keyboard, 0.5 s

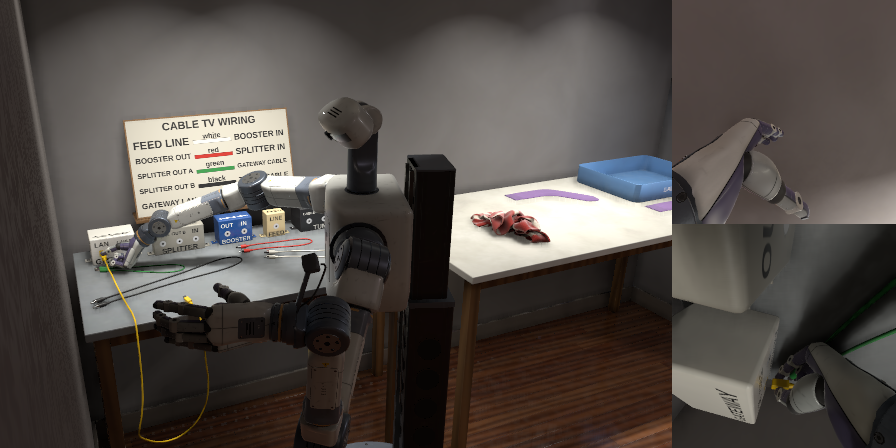R -734 808 1834, -100 4 2, 4 99 -11, 0, tips 14 40 124, 22 60 126, 7 45 62, -10 43 55, -22 42 51. L -228 464 885, -79 -1 61, 61 9 79, 96, tips 15 12 123, 21 -106 124, 4 -106 125, -13 -107 122, -28 -104 102. Base. Camera 849, 0 36 93, 100 0 0

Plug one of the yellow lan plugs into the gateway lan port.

R> index 0 1 1
